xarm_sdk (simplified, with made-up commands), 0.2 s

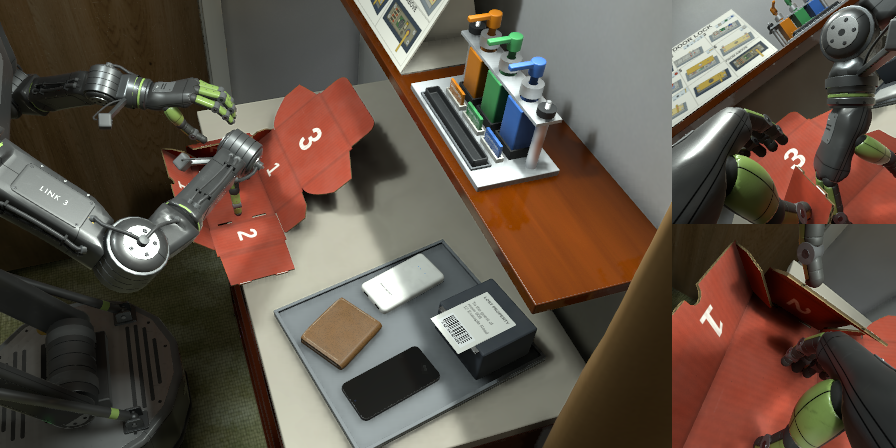R 453 -33 816, -1 1 -100, 11 99 1, 81, tips 15 -2 124, 21 93 125, 4 94 124, -12 95 122, -27 96 107. L 435 29 940, 62 -24 -74, -69 27 -67, 67, tips 16 -7 125, 21 -89 126, 4 -90 125, -12 -90 122, -27 -91 108. Base. Camera 351 -1050 1781, 21 66 -72, 96 -29 1
right.set_servo_cartesian([453.4, -32.5, 816.1, 179.5, -0.6, 173.4])
right.set_gripper_position(714)
right.move_thumb(14.8, -2.1, 124.0)
right.move_index(21.1, 93.3, 125.5)
right.move_middle(4.2, 93.8, 124.2)
right.move_ring(-12.5, 94.7, 121.8)
right.move_little(-27.5, 95.6, 106.8)
left.set_servo_cartesian([434.7, 28.6, 940.2, -138.0, -0.1, -111.2])
left.set_gripper_position(595)
left.move_thumb(15.6, -7.2, 124.7)
left.move_index(20.7, -89.2, 125.6)
left.move_middle(4.0, -89.6, 125.1)
left.move_ring(-12.3, -89.8, 121.6)
left.move_little(-27.2, -91.4, 108.4)
base.move(0.0, 0.0, 0.0)

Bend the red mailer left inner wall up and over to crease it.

right.set_servo_cartesian([451.0, -36.0, 803.9, 180.4, -1.2, 173.3])
right.set_gripper_position(687)
right.move_thumb(15.2, 1.2, 124.4)
right.move_index(21.1, 93.1, 125.9)
right.move_middle(3.8, 93.7, 125.4)
right.move_ring(-12.4, 94.9, 121.7)
right.move_little(-27.4, 95.6, 106.9)
left.set_servo_cartesian([431.9, 60.6, 949.5, -138.0, -0.2, -111.2])
left.set_gripper_position(621)
left.move_thumb(18.1, -4.2, 123.7)
left.move_index(20.8, -89.5, 125.7)
left.move_middle(4.0, -89.7, 125.2)
left.move_ring(-12.3, -89.5, 121.6)
left.move_little(-27.1, -91.6, 108.8)
base.move(0.1, -0.2, 0.0)
